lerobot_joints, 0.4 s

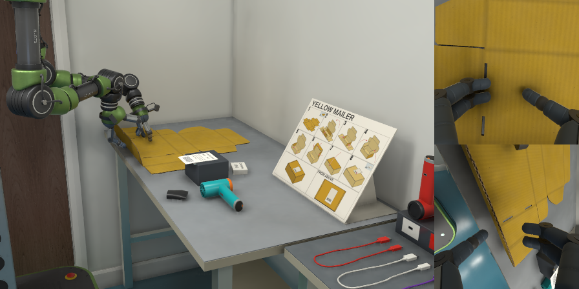R joints -35 -13 109 8 -96 49, 393 -43 876, 56 -5 -83, 80 -24 55, 53, tips 0 -39 140, 12 31 130, -12 31 130. L joints 0 1 82 40 -75 73, 518 154 806, 27 2 -96, -6 -100 -4, 46, tips 0 32 129, 12 -31 131, -12 -31 130. Torso joints 732. Base. Camera -80 -1746 1429, 41 86 -31, 90 -43 0
{"right_j1.pos": -35.0, "right_j2.pos": -12.7, "right_j3.pos": 108.9, "right_j4.pos": 8.5, "right_j5.pos": -96.1, "right_j6.pos": 48.7, "right_grip.pos": 42, "right_thumb_x.pos": 0.0, "right_thumb_y.pos": -39.2, "right_thumb_z.pos": 140.3, "right_index_x.pos": 11.5, "right_index_y.pos": 30.8, "right_index_z.pos": 130.3, "right_middle_x.pos": -11.5, "right_middle_y.pos": 30.9, "right_middle_z.pos": 130.1, "left_j1.pos": -0.3, "left_j2.pos": 1.3, "left_j3.pos": 82.1, "left_j4.pos": 40.0, "left_j5.pos": -74.9, "left_j6.pos": 73.3, "left_grip.pos": 37, "left_thumb_x.pos": 0.0, "left_thumb_y.pos": 32.2, "left_thumb_z.pos": 128.8, "left_index_x.pos": 11.5, "left_index_y.pos": -31.3, "left_index_z.pos": 130.8, "left_middle_x.pos": -11.5, "left_middle_y.pos": -30.7, "left_middle_z.pos": 130.1, "t1.pos": 732.3, "forward.pos": 0.0, "left.pos": 0.0, "turn_left.pos": 0.0}

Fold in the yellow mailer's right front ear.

{"right_j1.pos": -11.5, "right_j2.pos": -15.9, "right_j3.pos": 107.8, "right_j4.pos": 20.1, "right_j5.pos": -99.5, "right_j6.pos": 39.3, "right_grip.pos": 37, "right_thumb_x.pos": 0.0, "right_thumb_y.pos": -32.4, "right_thumb_z.pos": 128.9, "right_index_x.pos": 11.5, "right_index_y.pos": 30.8, "right_index_z.pos": 130.1, "right_middle_x.pos": -11.5, "right_middle_y.pos": 31.1, "right_middle_z.pos": 129.9, "left_j1.pos": -1.0, "left_j2.pos": 1.3, "left_j3.pos": 80.7, "left_j4.pos": 38.8, "left_j5.pos": -73.7, "left_j6.pos": 73.3, "left_grip.pos": 44, "left_thumb_x.pos": 0.0, "left_thumb_y.pos": 41.1, "left_thumb_z.pos": 133.8, "left_index_x.pos": 11.5, "left_index_y.pos": -30.8, "left_index_z.pos": 130.7, "left_middle_x.pos": -11.5, "left_middle_y.pos": -30.7, "left_middle_z.pos": 130.0, "t1.pos": 731.5, "forward.pos": 0.1, "left.pos": 0.0, "turn_left.pos": 0.0}
